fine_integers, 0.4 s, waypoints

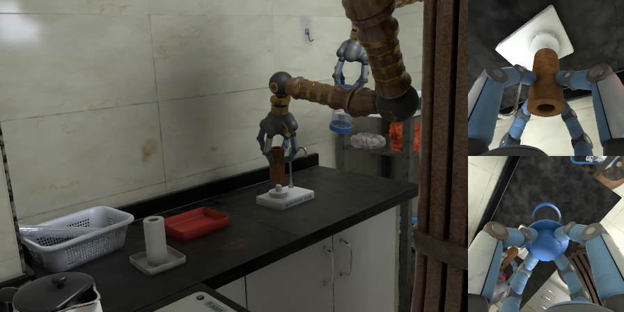R 598 -311 411, 30 -4 -95, -95 8 -30, 44, tips 0 -32 178, 32 -1 178, 0 32 177, -31 0 177. L 670 -16 187, 32 -14 -94, -32 91 -25, 50, tips 0 35 177, 35 0 177, 1 -35 177, -35 0 177. Camera -609 978 551, 83 -52 -22, -54 -84 -6
59815,-31143,41096,-19785,21533,-3510,4367,0,-3168,17758,3222,-57,17803,41,3159,17745,-3102,15,17744,67032,-1582,18709,-5215,27798,-2928,5039,0,3527,17720,3522,24,17690,51,-3472,17672,-3481,22,17679

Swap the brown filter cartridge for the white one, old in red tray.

59810,-31073,41171,-19781,21522,-3528,2925,0,-1157,16736,6,49,16080,151,86,16049,-85,12,16117,66605,13708,20048,-7402,27307,-2531,3551,0,1538,16738,699,14,16214,14,-701,16250,-616,16,16218
